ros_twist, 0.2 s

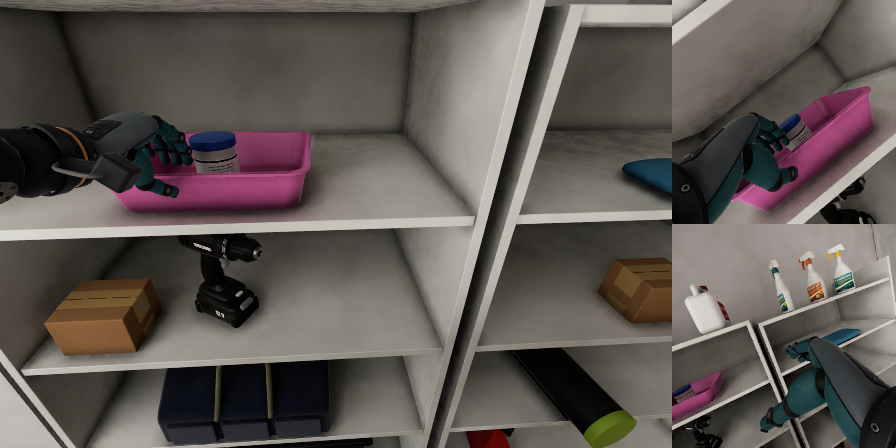R 363 -87 178, 17 91 -38, 92 -1 38, 96, tips 15 -12 123, 21 106 124, 4 106 125, -13 107 122, -28 104 102. L 297 518 71, 55 32 -77, -67 -38 -64, 34, tips 15 -22 125, 21 -72 126, 4 -70 125, -13 -69 122, -28 -71 110. Camera 120 61 244, 65 57 -51, 66 -75 0

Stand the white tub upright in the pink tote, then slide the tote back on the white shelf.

right_twist: {linear: {x: 0.000, y: 0.000, z: 0.000}, angular: {x: 0.00, y: 0.00, z: 0.00}}
right_gripper: {position: 0.096}
right_thumb: {thumb_x: 0.000, thumb_y: 0.000, thumb_z: 0.000}
right_index: {index_x: 0.000, index_y: 0.000, index_z: 0.000}
right_middle: {middle_x: 0.000, middle_y: 0.000, middle_z: 0.000}
right_ring: {ring_x: 0.000, ring_y: 0.000, ring_z: 0.000}
right_little: {little_x: 0.000, little_y: 0.000, little_z: 0.000}
left_twist: {linear: {x: -0.047, y: -0.013, z: 0.127}, angular: {x: 0.00, y: 0.01, z: -0.23}}
left_gripper: {position: 0.042}
left_thumb: {thumb_x: 0.000, thumb_y: 0.000, thumb_z: 0.000}
left_index: {index_x: 0.000, index_y: 0.000, index_z: 0.000}
left_middle: {middle_x: 0.000, middle_y: -0.005, middle_z: -0.004}
left_ring: {ring_x: 0.001, ring_y: -0.024, ring_z: -0.001}
left_little: {little_x: 0.006, little_y: -0.024, little_z: -0.003}
